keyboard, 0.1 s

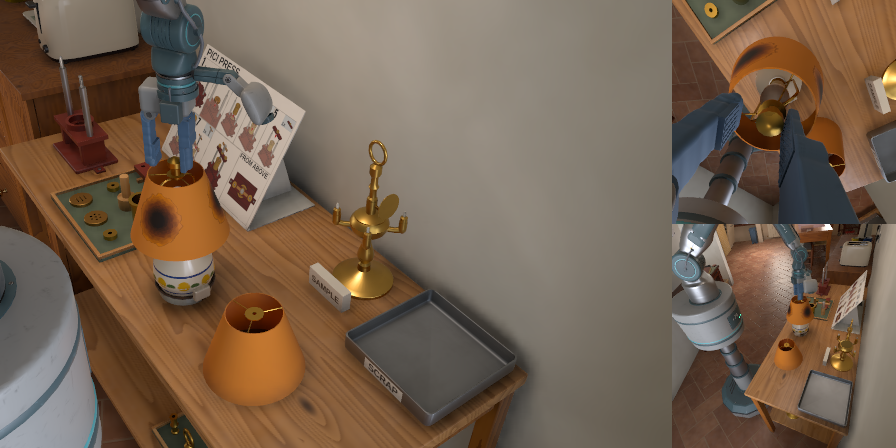R -227 649 1034, 0 100 0, 99 0 -14, 42. Base. Camera 948, 4 59 80, 100 -7 0

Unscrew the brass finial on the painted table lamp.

> x40
